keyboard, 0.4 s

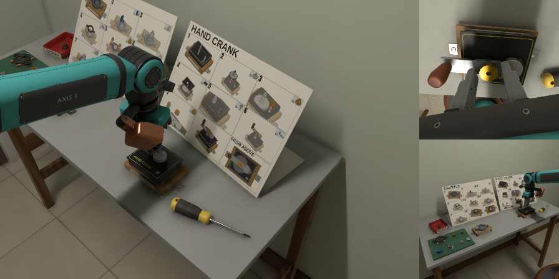R -149 707 694, 0 100 0, 92 0 -40, 35. Base. Camera 1602, 0 71 71, 100 0 0

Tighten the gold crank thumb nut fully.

> a1 f1 q45
